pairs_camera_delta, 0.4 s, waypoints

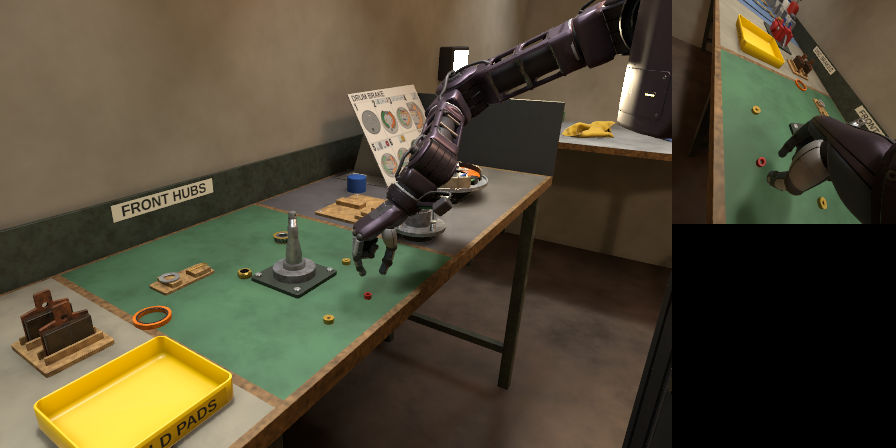R 63 76 805, 0 93 36, -99 6 -14, 12, tips 13 22 105, 13 56 105, 5 36 62, -9 34 55, -18 32 50. Base. Camera 412, 0 -93 -36

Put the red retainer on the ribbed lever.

position x=-7 y=+32 z=+2 rotation rx=-0.1 ry=-0.6 rz=+0.0 thumb thumb_x=+0 thumb_y=+0 thumb_z=+0 index index_x=+0 index_y=+0 index_z=+0 middle middle_x=+0 middle_y=+0 middle_z=+0 ring ring_x=+0 ring_y=+0 ring_z=-1 little little_x=+1 little_y=-1 little_z=-1 | base forward=+0 left=+0 turn_left=+0.0
